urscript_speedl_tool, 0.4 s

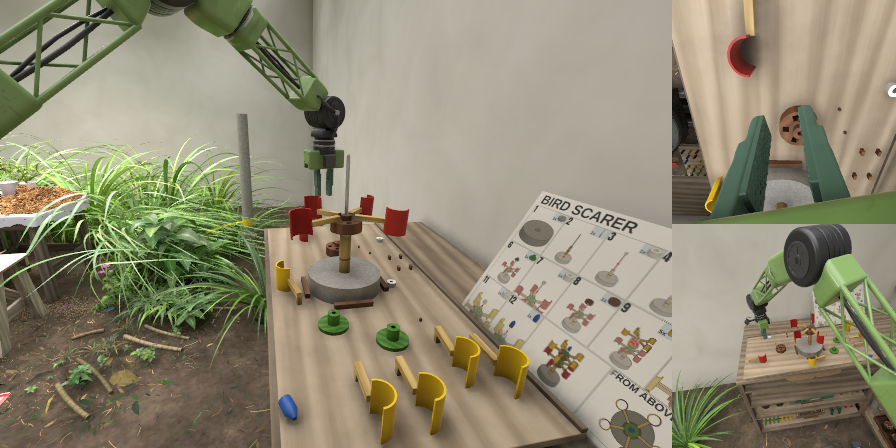R -32 249 1003, 0 100 0, 88 0 47, 26. Base. Camera 413, 1 32 95, 100 -3 0

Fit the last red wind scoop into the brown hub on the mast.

speedl(in_tool([0.179, -0.051, 0.160, 0.00, -0.02, 0.58]), a=5)
rq_move(192)
set_base([0.000, 0.000, 0.000])
